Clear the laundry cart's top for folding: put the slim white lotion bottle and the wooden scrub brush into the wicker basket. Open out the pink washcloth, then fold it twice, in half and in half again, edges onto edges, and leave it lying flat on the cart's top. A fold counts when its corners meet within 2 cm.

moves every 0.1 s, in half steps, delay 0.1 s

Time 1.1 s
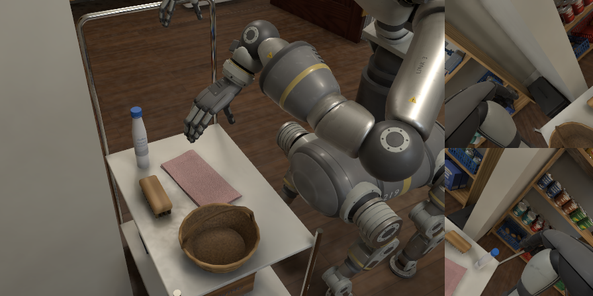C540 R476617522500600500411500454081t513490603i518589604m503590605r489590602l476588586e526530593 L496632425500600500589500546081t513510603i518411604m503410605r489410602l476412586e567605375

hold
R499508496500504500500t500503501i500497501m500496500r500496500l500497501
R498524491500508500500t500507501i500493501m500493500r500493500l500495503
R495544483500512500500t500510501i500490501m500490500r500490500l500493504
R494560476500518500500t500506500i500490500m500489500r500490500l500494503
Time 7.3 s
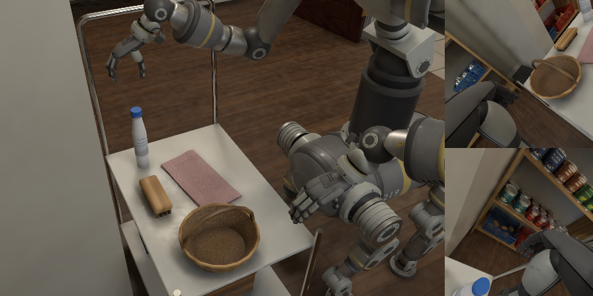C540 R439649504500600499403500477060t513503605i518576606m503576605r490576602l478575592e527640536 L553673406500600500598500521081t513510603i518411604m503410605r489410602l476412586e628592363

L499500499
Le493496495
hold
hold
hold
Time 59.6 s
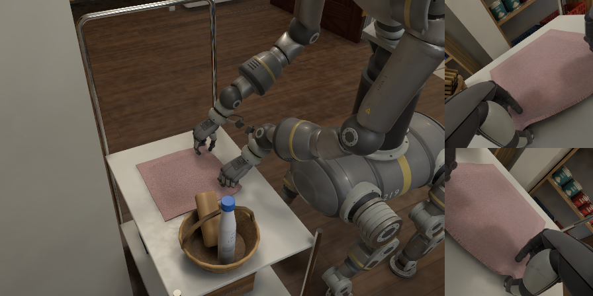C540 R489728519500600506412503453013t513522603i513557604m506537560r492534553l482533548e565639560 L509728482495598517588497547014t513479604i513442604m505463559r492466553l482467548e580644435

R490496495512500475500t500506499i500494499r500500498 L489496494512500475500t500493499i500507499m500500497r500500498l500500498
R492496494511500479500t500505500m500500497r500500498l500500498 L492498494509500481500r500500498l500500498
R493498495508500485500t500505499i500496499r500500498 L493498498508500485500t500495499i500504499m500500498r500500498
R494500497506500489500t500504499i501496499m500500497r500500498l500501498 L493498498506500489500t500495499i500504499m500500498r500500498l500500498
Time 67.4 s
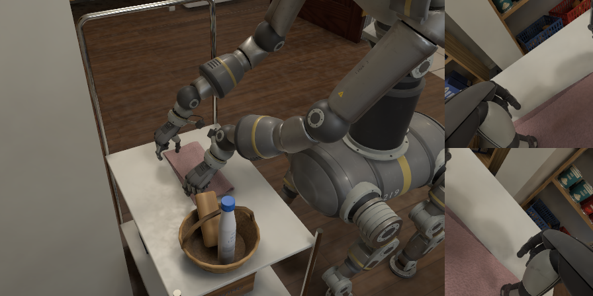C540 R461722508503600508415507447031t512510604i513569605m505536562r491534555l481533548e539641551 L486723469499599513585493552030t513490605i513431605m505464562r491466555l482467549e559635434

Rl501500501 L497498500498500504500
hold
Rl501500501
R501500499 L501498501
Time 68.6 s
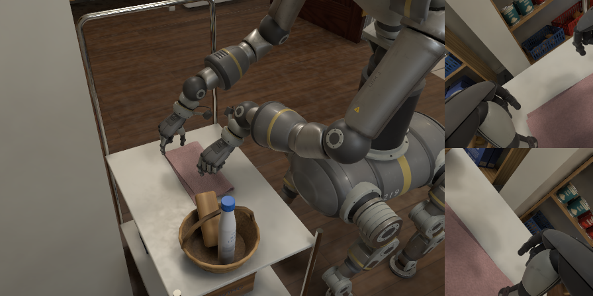C540 R466714505499600505423503436040t513504605i513576605m505537562r491534556l482532550e543639558 L498704473496599512585497552031t513491604i513431605m505464562r491466555l482468550e567637420

R543504476496458498500 L579460495494528500500e538496438
R545504478496458498500 L573466479493542501500e532484422
R542506481496462498500 L564474469490552501500e523472413
R536504480496466498500 L554478464489556500500e515462416
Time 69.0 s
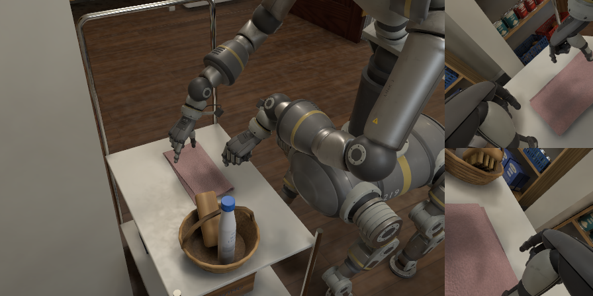C540 R476715501499600502446501416052t513495605i513583605m505537562r491534556l482532550e538633566 L516696470498600508595499531031t513491604i513431605m505464562r491466555l482468550e575637407

R532502484497470497500 L547480465492552500500e512460424
R527502488499474499500 L541484468492544500500e511462435
R523504490499480499500 L532488476494534500500e508470452
R514500492497486500500 L522492485497524500500
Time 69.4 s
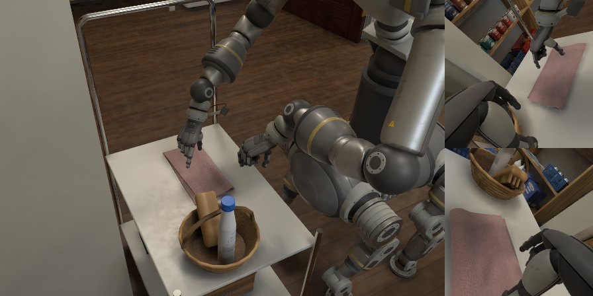C540 R483716497500600501465501406052t513495605i513583605m505537562r491534556l482532550e532630568 L525692463500600501600500495031t513491604i513431605m505464562r491466555l482468550e579629391

R507500496 L512496492499514499500
hold
L499500501500500500500
L499500501
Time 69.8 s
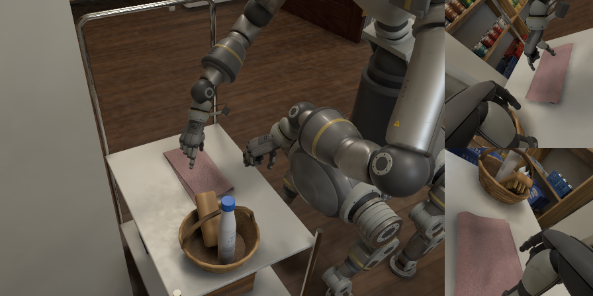C540 R484716497500600500469499405052t513495605i513583605m505537562r491534556l482532550e531629569 L528691461500600500599500486031t513491604i513431605m505464562r491466555l482468550e579625386

R500504500
R501514499501498499500
R501526499
R500534497500498500500
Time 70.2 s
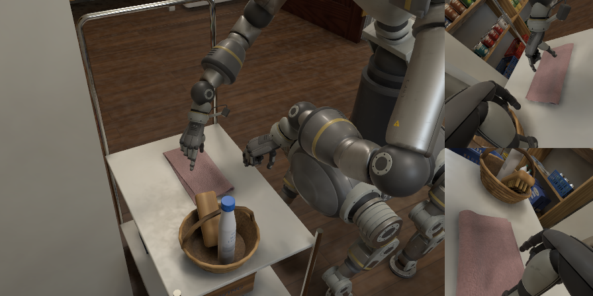C540 R484718496500600500470500405052t513495605i513583605m505537562r491534556l482532550e531629568 L527691462500600500599500486031t513491604i513431605m505464562r491466555l482468550e579626387

R501536499500498500500
R500534500
R500528500
R501518504500506500500
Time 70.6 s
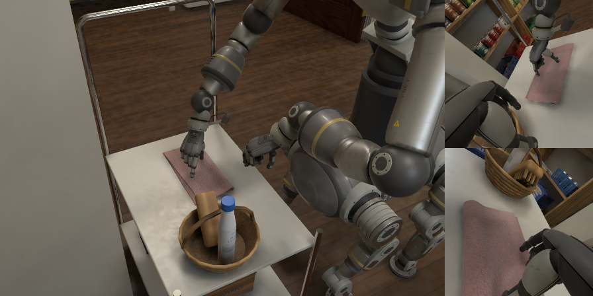C540 R484725496500600500471500404052t513495605i513583605m505537562r491534556l482532550e530632563 L527691462500600500599500486031t513491604i513431605m505464562r491466555l482468550e579626387

R502506509500516500500
R504500516500528500500
R505500520500536500500
R505502523500540500500
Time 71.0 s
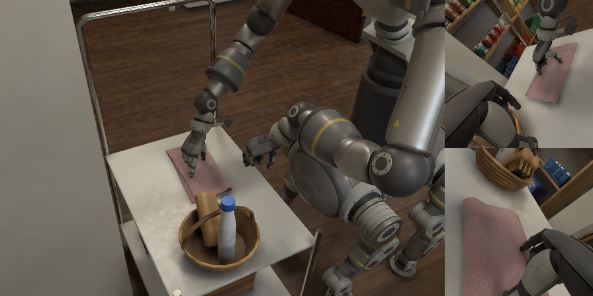C540 R485726499500600500457500410052t513495605i513583605m505537562r491534556l482532550e533633563 L527691462500600500599500486031t513491604i513431605m505464562r491466555l482468550e579626387

R505502523500544500500
R505500526500546500500
R506500527500548500500
R504502528501548501500
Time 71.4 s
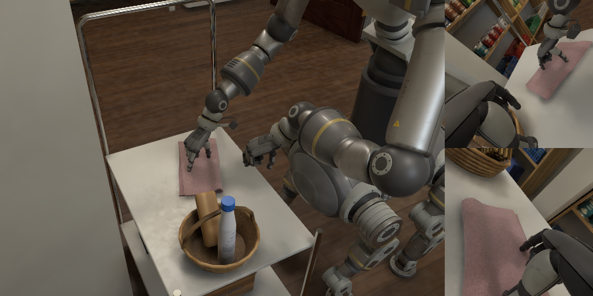C540 R486726503501600499433500425052t513495605i513583605m505537562r491534556l482532550e549638562 L527691462500600500599500486031t513491604i513431605m505464562r491466555l482468550e579626387

R505502526501546501500
R505500526500546500500
R505502526501546499500e559514440
R506502524503546500500e546510447
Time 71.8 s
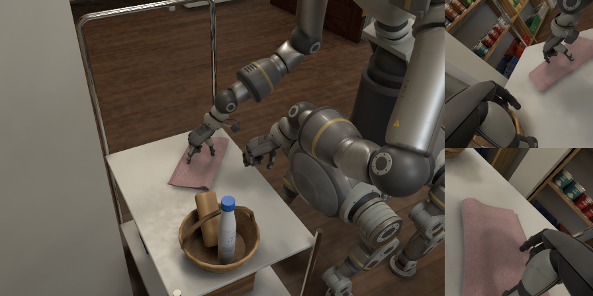C540 R487726509501600499412500453052t513495605i513583605m505537562r491534556l482532550e566643551 L527691462500600500599500486031t513491604i513431605m505464562r491466555l482468550e579626387

R505502523501546501500e539506451
R505500523500546500500t500501500e533504450
R505500523500546500500i499500501e526504449
R505502523501546501500e522504450
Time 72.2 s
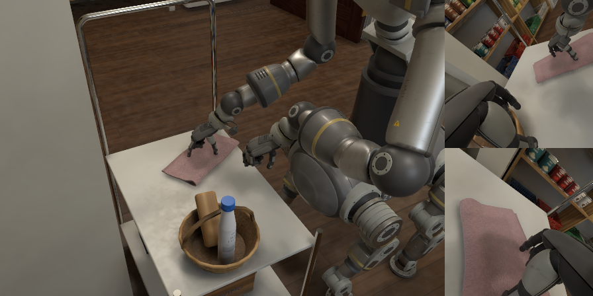C540 R488726514501600499401500486052t513496605i513583605m505537562r491534556l482532550e575644540 L527691462500600500599500486031t513491604i513431605m505464562r491466555l482468550e579626387

R503502521501546501500e516502455
R503500521501544499500e509502465
R505500520501538499500t500499499e502502476
R504502516500530500500e501500486
